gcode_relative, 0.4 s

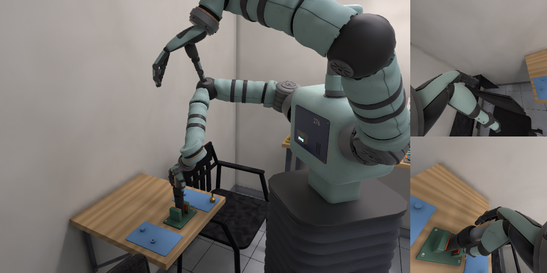R 479 -223 149, 0 -1 -100, 45 -89 0, 46, tips 13 10 105, 20 69 105, 6 69 105. L 478 102 613, 0 0 -100, -100 0 0, 81, tips 13 10 103, 18 -89 104, 3 -90 105. Base. Camera 546 729 722, -17 -91 -36, -98 20 -3

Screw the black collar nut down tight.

T1 G91 G1 X-0.1 Y-0.3 Z-0.8 A-0.3 B0.1 C12.6 S46.5
